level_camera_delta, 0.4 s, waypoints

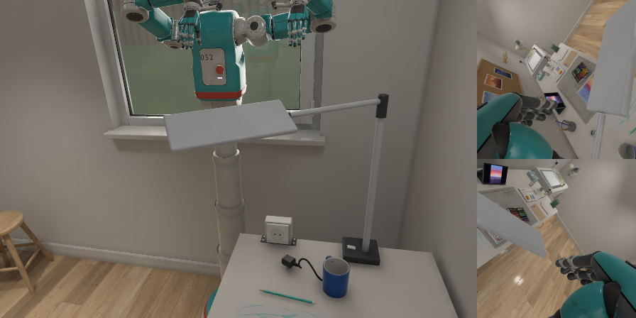R -128 82 987, 0 100 0, -24 0 -97, 63, tips 10 -8 81, 14 69 82, 3 70 83, -8 70 80, -19 69 68. L 139 88 933, 0 100 0, 24 0 97, 63, tips 10 8 81, 14 -69 82, 3 -70 83, -8 -70 80, -19 -69 68. Camera 827, -2 41 91, 100 6 0

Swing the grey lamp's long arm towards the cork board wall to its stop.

R500500500 L506510504499495499500
